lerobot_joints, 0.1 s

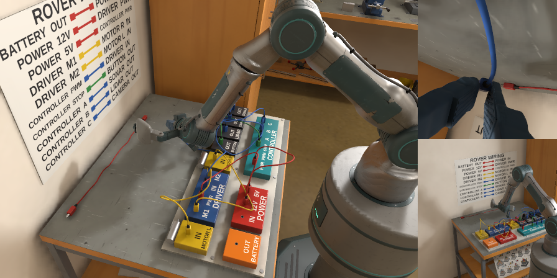R joints -5 49 105 -110 48 152, 707 -110 49, 58 -65 -49, 74 67 -1, 11. Torso joints 53. Base. Camera 391 710 726, 16 -75 -65, -97 -25 5
{"j1.pos": -5.4, "j2.pos": 49.3, "j3.pos": 104.8, "j4.pos": -109.9, "j5.pos": 48.0, "j6.pos": 151.6, "grip.pos": 13, "t1.pos": 52.9, "forward.pos": 0.0, "left.pos": 0.0, "turn_left.pos": 0.0}

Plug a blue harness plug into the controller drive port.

{"j1.pos": -5.9, "j2.pos": 47.5, "j3.pos": 105.9, "j4.pos": -108.8, "j5.pos": 48.0, "j6.pos": 150.6, "grip.pos": 0, "t1.pos": 52.9, "forward.pos": 0.2, "left.pos": 0.1, "turn_left.pos": 0.0}
